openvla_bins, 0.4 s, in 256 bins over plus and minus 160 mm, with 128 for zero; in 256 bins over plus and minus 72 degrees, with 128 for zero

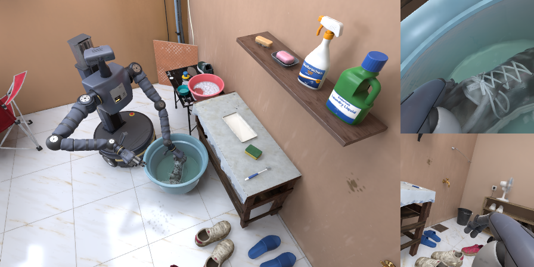R -369 183 1501, 67 56 50, 49 18 -85, 70, tips 15 4 124, 23 89 125, 6 89 125, -10 40 66, -22 39 59. L -183 249 2064, -2 73 68, -95 -23 21, 65, tips 19 -9 125, 19 -91 125, 4 -89 126, -12 -87 121, -27 -87 110. Base. Camera 1847, -1 -65 -76

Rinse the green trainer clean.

128 128 128 128 128 128 186 128 128 128 128 128 128 128 128 128 128 128 128 128 128 128 100 123 133 128 128 128 134 128 128 128 128 129 128 129 129 128 128 129 128 128 128 128 128 128 128
